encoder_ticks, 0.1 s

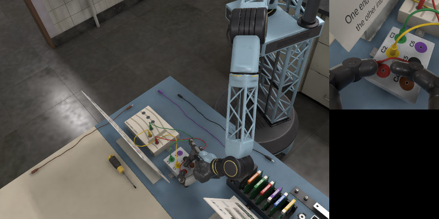R joints -52 69 5 70 118 -71 48, 685 513 64, 55 -56 -62, -72 -70 -1, 17, tips 0 -21 158, 30 121 161, 0 19 160, -30 125 157. Torso joints 578. Base. Camera 817 1086 1157, -12 -63 -77, -93 34 -13
1460,2837,2110,2843,3395,1245,2598,17,0,-21,158,30,121,161,0,19,160,-30,125,157,578,0,0,2048

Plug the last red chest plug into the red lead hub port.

1460,2837,2110,2842,3395,1245,2598,17,0,-22,159,30,124,157,0,19,160,-30,124,157,578,0,0,2048
